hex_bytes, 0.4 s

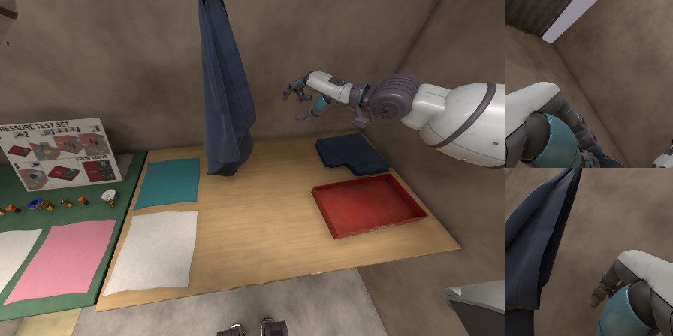R 133 301 510, -49 78 39, -57 -63 53, 37, tips 21 18 153, 21 98 155, 9 54 93. L -93 8 471, 66 70 26, -66 71 -26, 0, tips 20 -47 154, 31 -64 155, 6 -61 154. Base. Camera 695, 0 77 64, 100 0 0

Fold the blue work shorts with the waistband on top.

7BB877897910A4F8CAAF5800800800800800800800800800800800800800800800FFF800800800800800800800800800800800800
